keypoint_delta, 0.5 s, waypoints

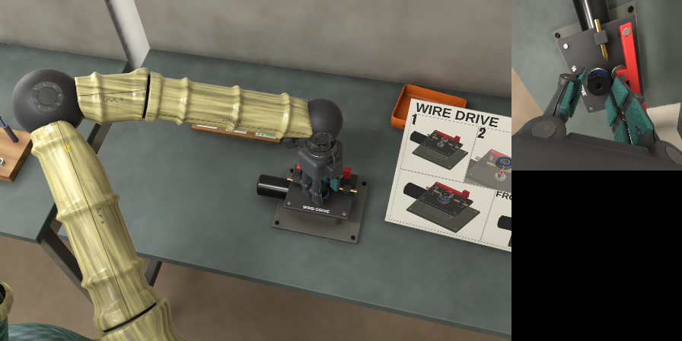R 38 1119 691, 1 100 -1, 76 0 66, 42. Base. Camera 2084, -8 83 55, 100 10 0

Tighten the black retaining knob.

R497501502555499485443500517 B500500501
